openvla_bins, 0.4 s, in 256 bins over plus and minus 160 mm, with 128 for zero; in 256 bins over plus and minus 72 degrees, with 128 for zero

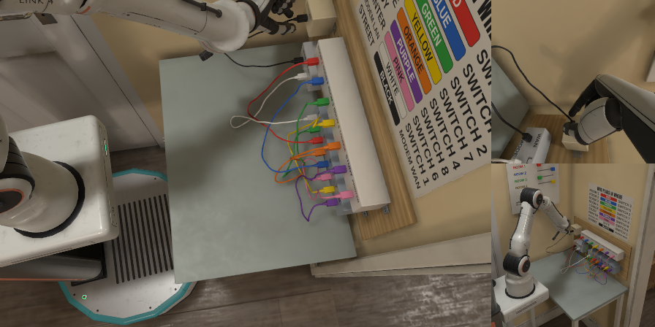R 107 -360 844, 70 6 71, -10 -98 19, 5, tips 22 47 177, 22 86 178, 9 62 102, -14 58 89, -31 56 83. Camera 920, -1 -32 -95

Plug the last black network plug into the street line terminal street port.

129 128 128 128 128 128 8 127 129 127 128 126 128 128 128 131 128 127 130 128 127 130
